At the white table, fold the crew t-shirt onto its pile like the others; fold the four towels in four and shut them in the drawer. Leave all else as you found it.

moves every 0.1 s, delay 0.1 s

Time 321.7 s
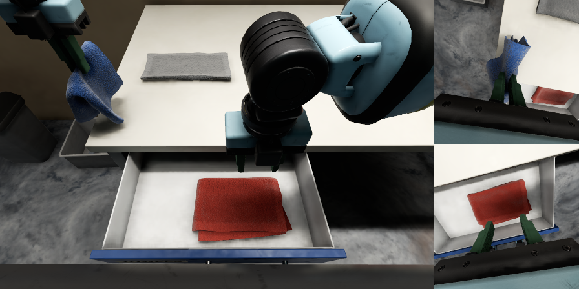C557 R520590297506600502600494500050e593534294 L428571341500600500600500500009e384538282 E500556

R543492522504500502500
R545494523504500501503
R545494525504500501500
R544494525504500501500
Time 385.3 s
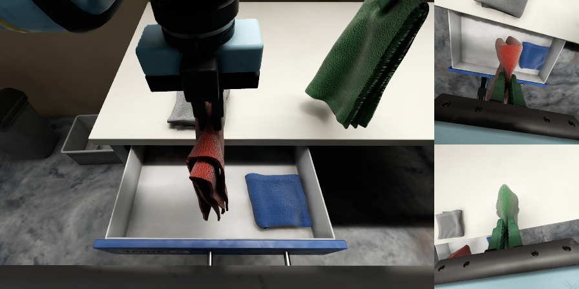C557 R569543344500593537600500501008e619521274 L496563298506600500600494500009e419527297 E500556

hold
hold
hold
hold
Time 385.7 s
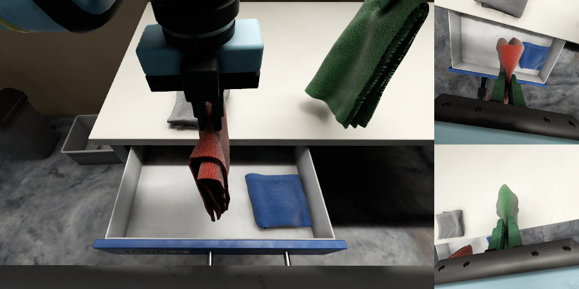C557 R569543344500593537600500501008e619521274 L496563298505600500600495500009e419527297 E500556

hold
hold
hold
hold
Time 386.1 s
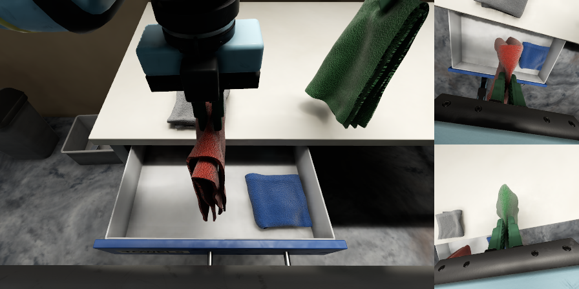C557 R569543344500593537600500501008e619521274 L496563298506600500600494500009e419527297 E500556

hold
hold
hold
hold
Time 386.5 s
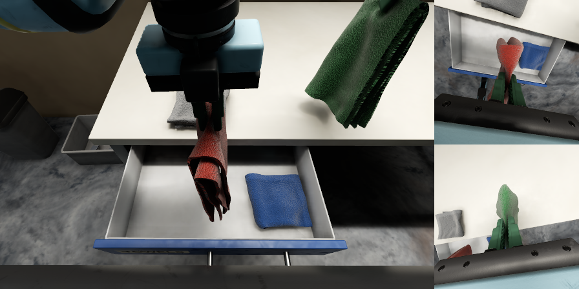C557 R569543344500593537600500501008e619521274 L496563298506600500600494500009e419527297 E500556

hold
hold
hold
hold
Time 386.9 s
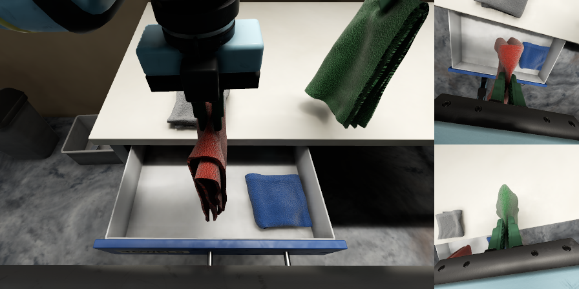C557 R569543344500593537600500501008e619521274 L496563298506600500600494500009e419527297 E500556

hold
hold
hold
hold
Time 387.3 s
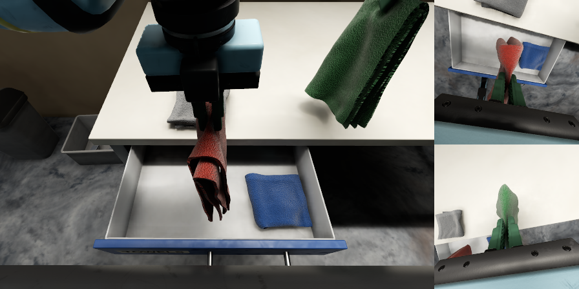C557 R569543344500593537600500501008e619521274 L496563298506600500600494500009e419527297 E500556

hold
hold
hold
hold
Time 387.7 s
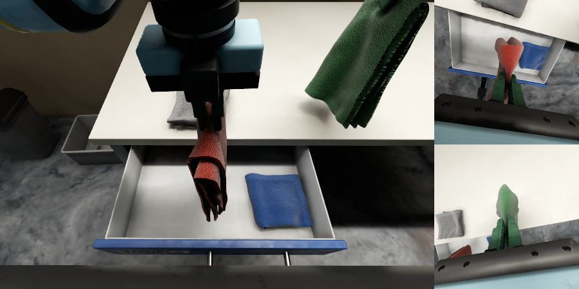C557 R569543344500593537600500501008e619521274 L496563298506600500600494500009e419527297 E500556

hold
hold
hold
hold
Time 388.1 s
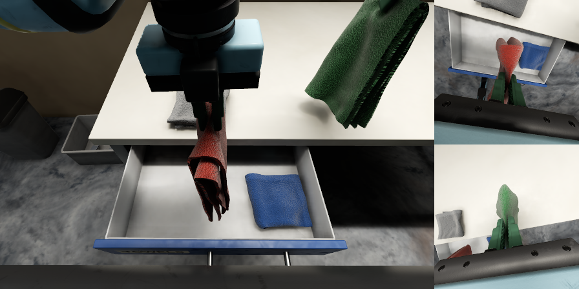C557 R569543344500593537600500501008e619521274 L496563298506600500600494500009e419527297 E500556

L491498500500500501500
L481496500500500502500
L473494500500500502500
L469493500500500503500e472489489
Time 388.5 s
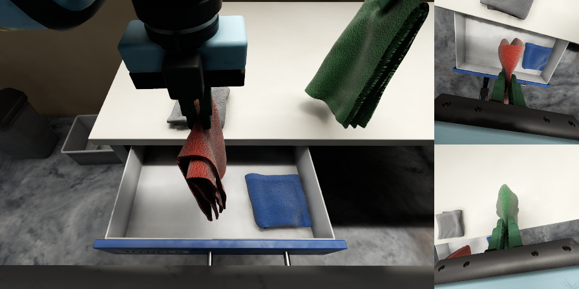C557 R569543344500593537600500501008e619521273 L491562298504600500600496500009e416527296 E500556

L465492501e467486485
L462492500500500503500e467490484
L459493500
L459494500500500503500e466496481
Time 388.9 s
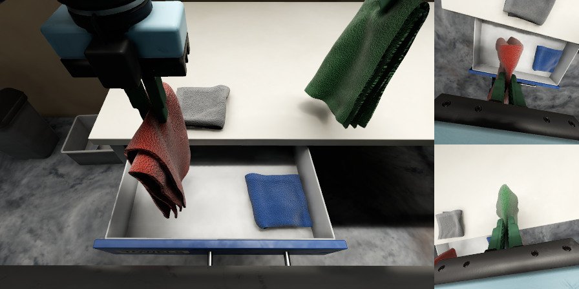C557 R569543344500593537600500501008e619521274 L476558298502600501600498500009e402523290 E500556

L460495500e467493478
L461496501e468498478
L461498500e469504478
L459500500e469509477
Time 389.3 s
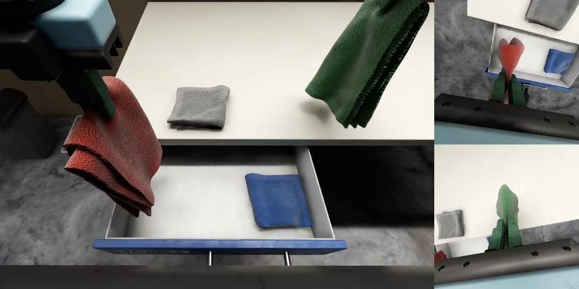C557 R569543344500593537600500501008e619521274 L458557298500600501600500500009e388522281 E500556

L457500501e468510474
L455501501e470510472
L457501500
L462501500
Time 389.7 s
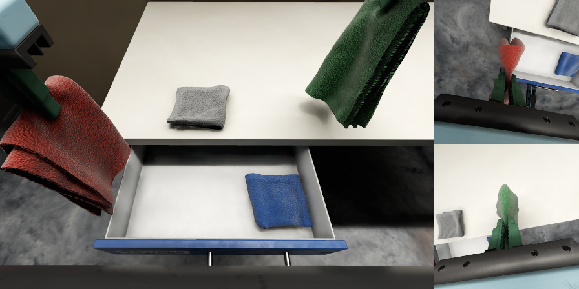C557 R569543344500593537600500501008e619521273 L440557298501600501600499500009e374526269 E500556

L471501500
L479503501
L488509501500500502500
L495516500
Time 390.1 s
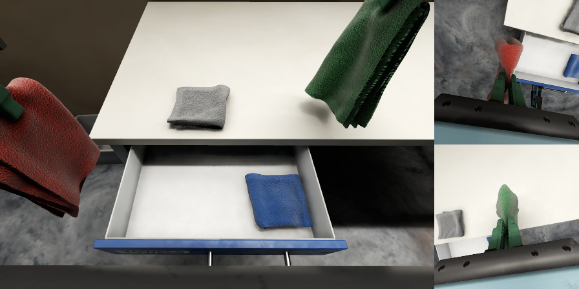C557 R569543344500593537600500501008e619521274 L428558298500600500600500500009e367530260 E500556

L498524500500500503500
L498530500500500504500
L498531500500500504500
L499528499500500504500e500506501
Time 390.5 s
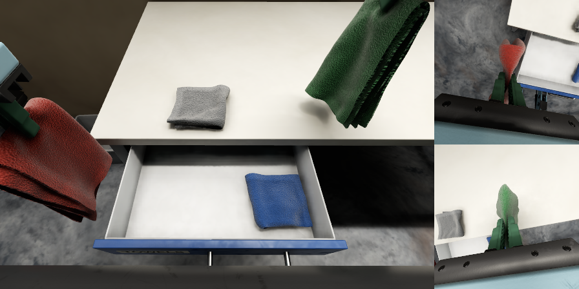C557 R569543344500593537600500501008e619521273 L427569298496600500600504500009e365534260 E500556

L500517499500500503500
hold
hold
hold
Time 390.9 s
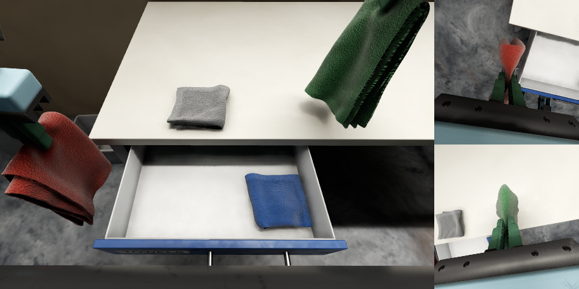C557 R569543344500593537600500501008e619521274 L427575298493600500600507500009e365536260 E500556

hold
hold
hold
hold
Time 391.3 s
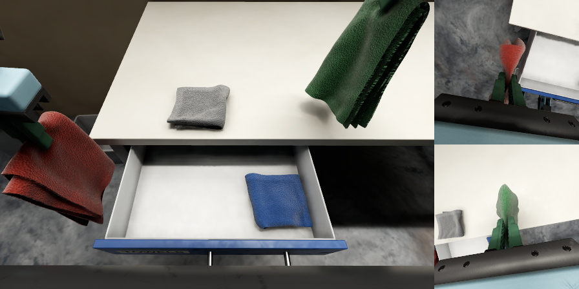C557 R569543344500593537600500501008e619521273 L427575298493600500600507500009e365536260 E500556

hold
hold
hold
hold
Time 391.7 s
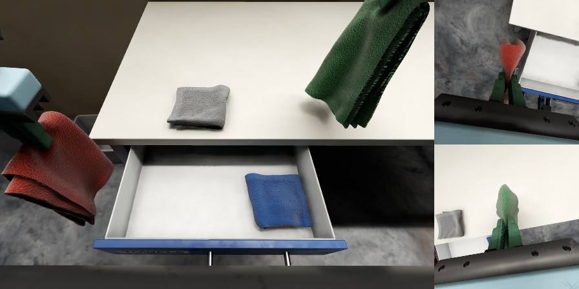C557 R569543344500593537600500501008e619521273 L427575298493600500600507500009e365536260 E500556

hold
hold
hold
hold
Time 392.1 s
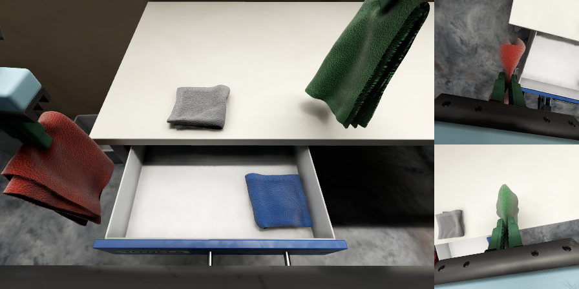C557 R569543344500593537600500501008e619521273 L427575298493600500600507500009e365536260 E500556

hold
hold
hold
hold
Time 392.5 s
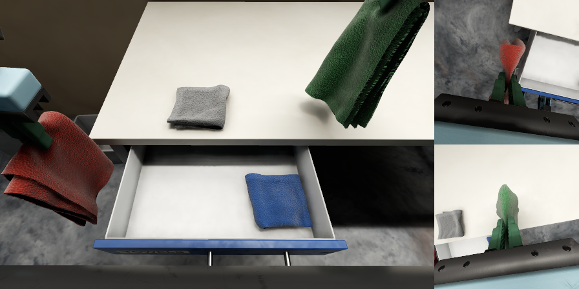C557 R569543344500593537600500501008e619521273 L427575298493600500600507500009e365536260 E500556

hold
hold
hold
hold
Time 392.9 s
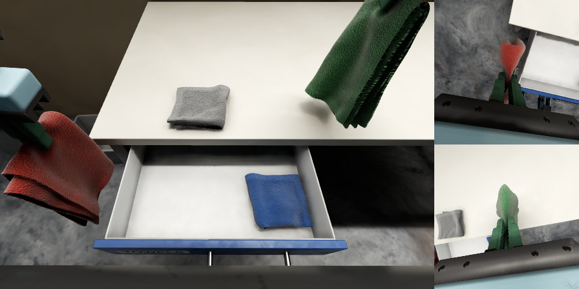C557 R569543344500593537600500501008e619521273 L427575298493600500600507500009e365536260 E500556

hold
hold
hold
hold
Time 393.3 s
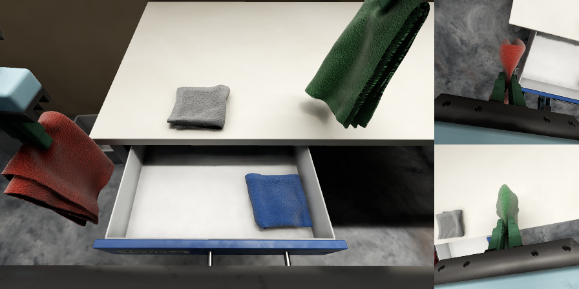C557 R569543344500593537600500501008e619521273 L427575298493600500600507500009e365536260 E500556

hold
hold
hold
hold
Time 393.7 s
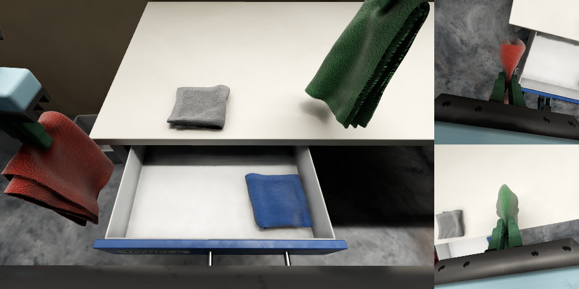C557 R569543344500593537600500501008e619521273 L427575298493600500600507500009e365536260 E500556

hold
L504507500500500503500
L509514500500500505500
L515515500500500506500
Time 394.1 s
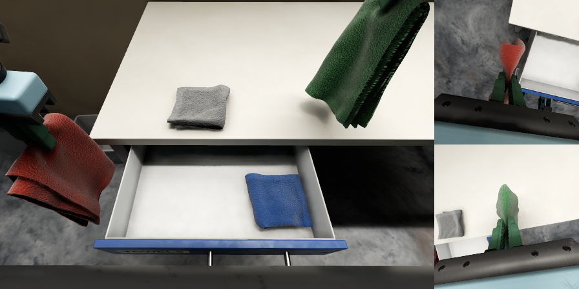C557 R569543344500593537600500501008e619521274 L428577298491600500600509500009e366536261 E500556

L521514500500500506500
L526513500500500506500
L529513500500500507500e528496532
L530513499500500507500e530489529
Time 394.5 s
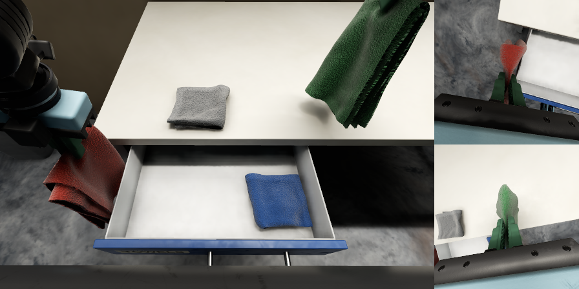C557 R569543344500593537600500501008e619521274 L437584298482598500598518500009e373536271 E500556

L528513499500500506500e530489526
L527515500500501506500e532497526
L526517500500501506500e533500524
L525518499500500507500e535495522
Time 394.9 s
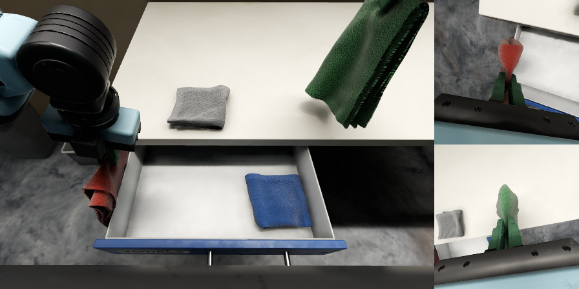C557 R569543344500593537600500501008e619521274 L450590298473596500596527500009e387534284 E500556

L526518500500500507500e538494521
L526518500500500506500e538499519
L526519500501500506500
L525519500501500506500
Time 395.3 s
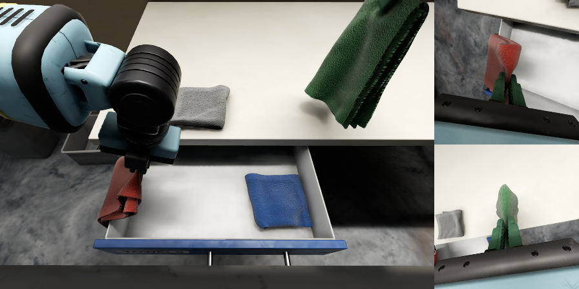C557 R569543344500593537600500501008e619521274 L461598298464593500593536500009e403533293 E500556

L526519499500500505500
L525519499500500504500
L525519500500500504500
L525519500500500504500
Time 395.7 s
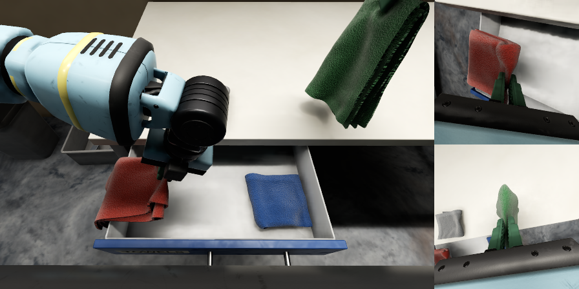C557 R569543344500593537600500501008e619521274 L472607298457590500590543500009e419538298 E500556

L524519500500500503500
L524519500500500503500
L523519500500500503500e530511501
L521518499e527509500
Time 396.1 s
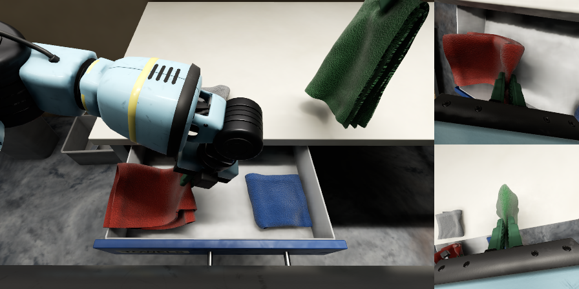C557 R569543344500593537600500501008e619521274 L483615298453588499588547500009e433544300 E500556

L520516499501501502500
L518515500
L517514500500500501500
L517514500500500501500
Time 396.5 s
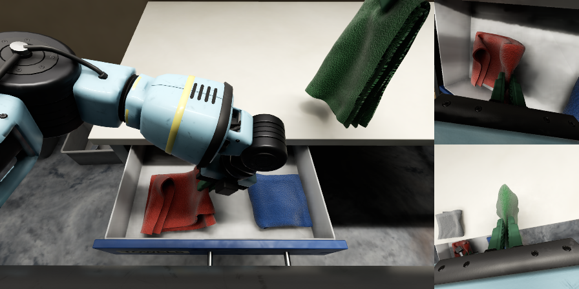C557 R569543344500593537600500501008e619521274 L491622298451587500587549500009e444548300 E500556

L517514500
L515513500500500501500
L513511500
L511509500
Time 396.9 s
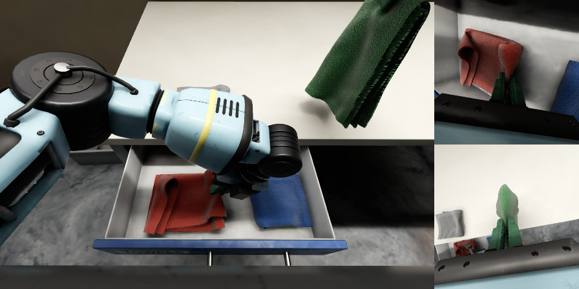C557 R569543344500593537600500501008e619521274 L498628298450587500587550500009e452553298 E500556

L508506500
L504503500
hold
hold
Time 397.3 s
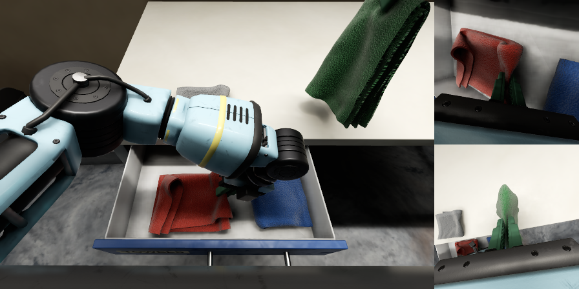C557 R569543344500593537600500501008e619521273 L501630298450587500587550500009e456556297 E500556

L500500499500500501500
hold
L500500500
L500502500500500500500
L501505500500500499500
